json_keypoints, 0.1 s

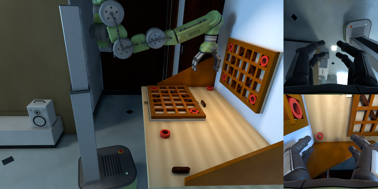R 576 -308 144, 0 1 -100, -96 26 1, 104, tips 18 -60 146, 18 60 146, -18 60 147, -18 -60 147. L 204 480 57, 1 0 -100, -18 -98 0, 30, tips 18 23 147, 18 -23 147, -18 -23 147, -18 23 147. Base. Camera -61 -1153 445, 27 86 -43, 96 -29 1
{"right": {"points": [576.2, -308.8, 264.4, 635.6, -324.1, 144.0, 516.0, -291.5, 144.7], "thumb": [18.1, -60.1, 146.5], "index": [18.4, 59.8, 146.2], "middle": [-18.4, 60.3, 146.9], "ring": [-18.4, -60.2, 146.8]}, "left": {"points": [203.7, 479.7, 177.0, 199.8, 455.1, 56.9, 209.0, 504.3, 57.0], "thumb": [18.4, 23.0, 146.7], "index": [18.4, -23.0, 146.7], "middle": [-18.4, -23.0, 146.7], "ring": [-18.4, 23.0, 146.7]}, "base": [0.0, 0.0, 0.000]}

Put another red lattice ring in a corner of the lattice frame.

{"right": {"points": [585.4, -307.3, 223.2, 645.8, -322.9, 103.4, 526.0, -290.6, 103.1], "thumb": [18.2, -60.3, 146.5], "index": [18.4, 59.4, 146.6], "middle": [-18.4, 59.6, 146.4], "ring": [-18.4, -59.6, 146.3]}, "left": {"points": [203.7, 479.9, 177.3, 199.9, 455.5, 57.2, 209.1, 504.5, 57.4], "thumb": [18.4, 22.7, 146.9], "index": [18.4, -22.6, 146.9], "middle": [-18.4, -22.6, 146.9], "ring": [-18.4, 22.6, 146.9]}, "base": [0.0, 0.1, 0.000]}
